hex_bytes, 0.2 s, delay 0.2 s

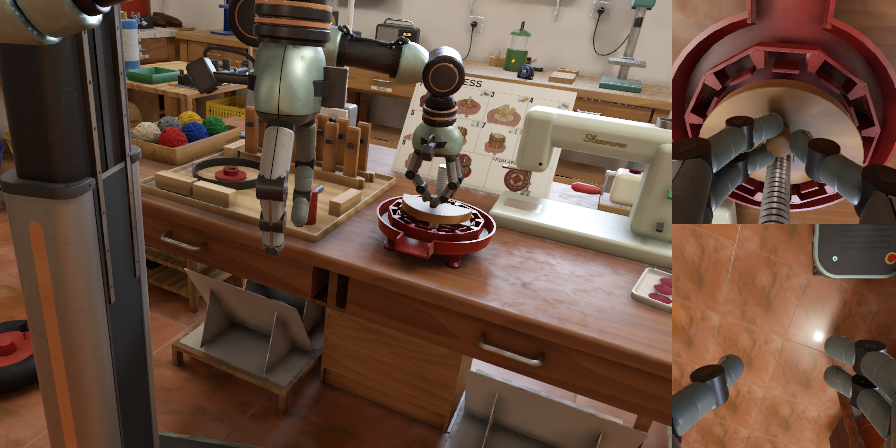R -33 191 429, -1 100 -9, 8 9 99, 54, tips 0 -36 145, 12 35 146, -12 35 146. L 211 351 952, 9 99 12, -90 3 44, 5, tips 0 11 144, 12 -9 146, -12 -13 146. Base. Camera 470, 3 41 91, 100 -8 0

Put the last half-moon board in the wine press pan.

8008008008008008009068008008008008008008008008008027FF831800800800FFF800800800800800800800800800800800800
